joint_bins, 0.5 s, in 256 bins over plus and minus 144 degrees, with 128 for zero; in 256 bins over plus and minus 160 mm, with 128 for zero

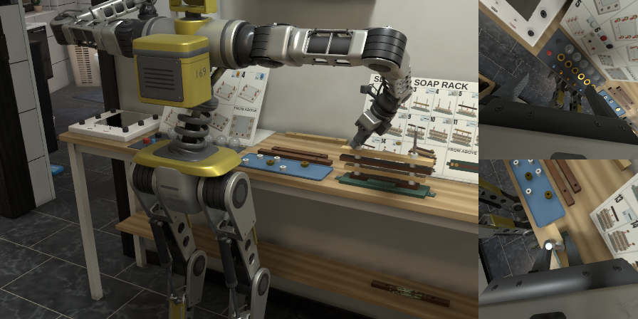R joints 65 102 -97 111 -56 50 -88, 288 -381 125, 15 54 -83, 96 -26 0, 27. L joints 109 88 -90 120 -80 106 -117, 320 380 315, 0 0 -100, 48 -88 0, 110. Torso joints 460. Base. Camera -1189 -851 670, 80 47 -36, 50 -87 -4

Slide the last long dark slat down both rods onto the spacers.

134 133 135 133 127 139 136 79 128 128 128 128 128 128 128 255 128 128 128 128
